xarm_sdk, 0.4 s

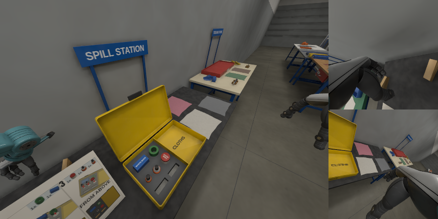R 400 -334 469, 0 0 -100, 100 0 0, 96, tips 15 -12 123, 21 106 124, 4 106 125. L 219 625 200, -17 -6 -98, 27 -96 1, 48, tips 15 -16 124, 21 -78 125, 4 -78 125. Base. Camera 115 15 700, 79 14 -60, 17 -99 0
right.set_servo_cartesian([400.3, -334.5, 468.5, 180.0, 0.0, 90.0])
right.set_gripper_position(850)
right.move_thumb(15.0, -12.0, 123.1)
right.move_index(21.2, 105.6, 124.3)
right.move_middle(4.0, 106.3, 125.3)
left.set_servo_cartesian([219.1, 624.9, 199.6, 179.2, 10.5, 15.4])
left.set_gripper_position(421)
left.move_thumb(15.3, -15.6, 124.5)
left.move_index(21.2, -77.8, 125.3)
left.move_middle(3.9, -78.5, 125.4)
base.move(0.0, 0.0, 0.0)

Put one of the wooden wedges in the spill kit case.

left.set_servo_cartesian([142.4, 665.2, 157.0, 179.2, 13.4, 30.0])
left.set_gripper_position(419)
left.move_thumb(15.5, -15.3, 124.5)
left.move_index(21.2, -77.9, 125.3)
left.move_middle(4.2, -78.2, 125.3)
